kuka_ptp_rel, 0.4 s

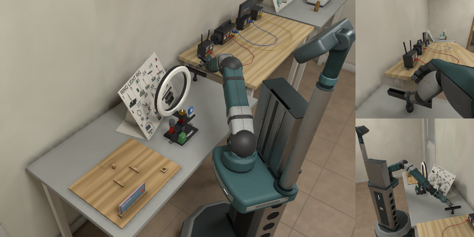R joints 101 56 70 -8 57, -65 -805 118, 39 -64 -66, -80 -59 10, 36, tips 15 22 124, 21 73 126, 4 72 125. Torso joints 519. Base. Camera 597 784 1148, -24 -72 -65, -96 29 3

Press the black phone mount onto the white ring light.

PTP_REL {A1 0.00, A2 0.53, A3 -0.47, A4 0.01, A5 -0.03}
GRIP(35.7)
